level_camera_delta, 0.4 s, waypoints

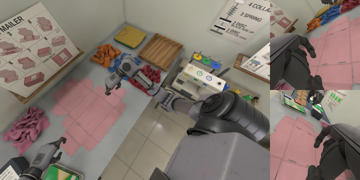R -146 653 282, -19 97 -15, -76 -24 -60, 25, tips 15 18 109, 23 74 110, 5 43 74, -11 40 66, -27 37 59. L -386 653 -43, 3 97 25, -11 25 -96, 26, tips 15 -18 108, 23 -74 109, 5 -44 74, -11 -40 66, -27 -37 60. Base. Head -53 66. Camera 1600, 0 91 41, 100 0 0

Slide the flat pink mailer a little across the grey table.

R500520500500500500501t500500500i500500500m500500500r500500500l500500501 L500520500500500500501t500500500i500499500m500500500r500500499l500500500
